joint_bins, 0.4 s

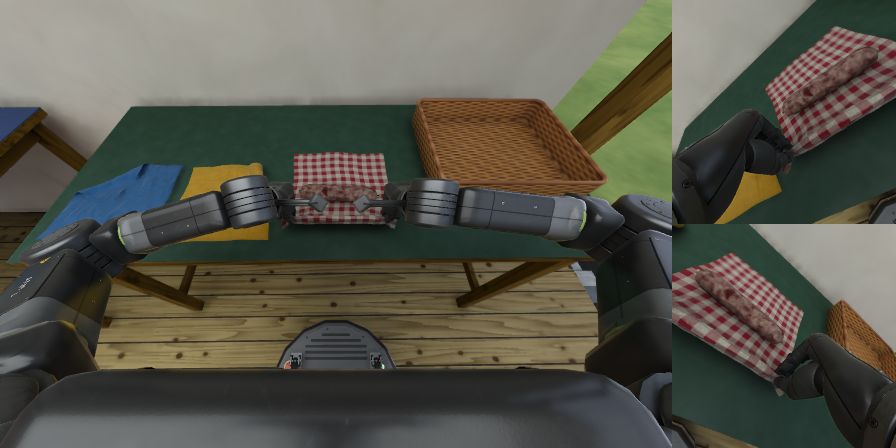R joints 71 46 -82 132 35 -90 83, 409 -130 862, 1 0 -100, 100 0 1, 0, tips 15 39 125, 22 49 125, 8 48 126, -13 47 122, -28 49 109. L joints 58 40 -68 131 31 -98 75, 407 115 862, -1 0 -100, -100 0 1, 0, tips 15 -40 125, 21 -51 126, 4 -48 125, -12 -47 122, -27 -49 110. Torso joints 257. Base. Head 0 54. Camera 98 0 1331, 52 0 -85, 0 -100 0

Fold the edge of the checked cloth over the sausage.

150 120 139 96 156 136 105 0 128 128 128 128 128 128 128 128 128 128 128 128 128 128 128 152 119 140 96 152 133 107 0 128 128 128 128 128 128 128 128 128 128 128 128 128 128 128 129 128 128 128 128 128
